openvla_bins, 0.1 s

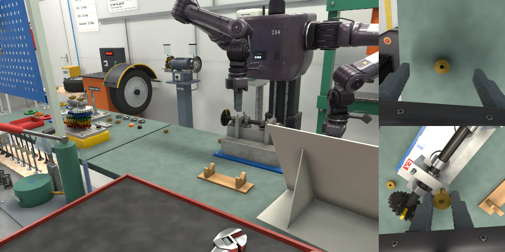R 188 -72 1082, 5 95 32, 7 32 -95, 23. L 526 99 1022, 5 94 32, -60 29 -74, 86. Base. Camera 1360, -5 -95 -32

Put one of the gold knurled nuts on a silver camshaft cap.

128 129 128 128 128 128 0 128 128 128 128 128 128 200 128 128 128
